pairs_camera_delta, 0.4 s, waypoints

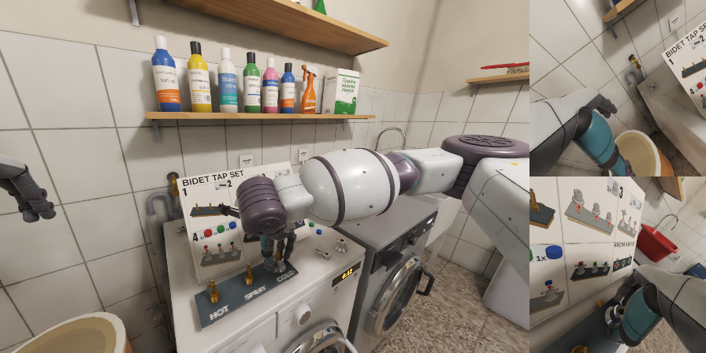R 35 229 496, 0 95 31, 53 -27 81, 47, tips 20 24 153, 30 92 154, 6 92 154. L -400 88 278, 0 95 31, 42 28 -86, 119, tips 22 14 152, 30 -130 154, 6 -130 154. Base. Head -25 18. Camera 433, 0 -95 -31

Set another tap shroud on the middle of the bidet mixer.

R: position x=+4 y=-45 z=-13 rotation rx=+0.1 ry=-1.9 rz=-0.6 grip=-1 thumb thumb_x=+0 thumb_y=+0 thumb_z=+0 index index_x=+0 index_y=+0 index_z=+0 middle middle_x=+0 middle_y=-1 middle_z=+0 | L: position x=+0 y=+0 z=+0 | base forward=+0 left=+0 turn_left=+0.0
